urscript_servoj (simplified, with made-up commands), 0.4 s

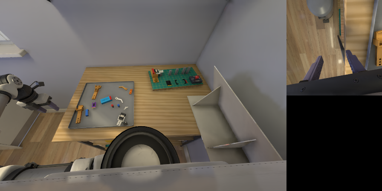R joints -99 95 94 77 84 87 14, 535 529 63, -1 0 -100, 15 -99 0, 59. Torso joints 640. Base. Head -3 54. Camera 243 -4 571, 58 -3 -81, -6 -100 0
servoj([-1.7325, 1.6647, 1.6439, 1.3493, 1.4664, 1.5258, 0.2407])
rq_move(118)
set_torso([0.640])
set_base([0.000, 0.000, 0.0000])
set_head([-0.0578, 0.9487])

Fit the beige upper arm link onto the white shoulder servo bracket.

servoj([-1.7335, 1.6661, 1.6434, 1.3543, 1.4667, 1.5256, 0.2366])
set_base([-0.005, -0.015, 0.0000])
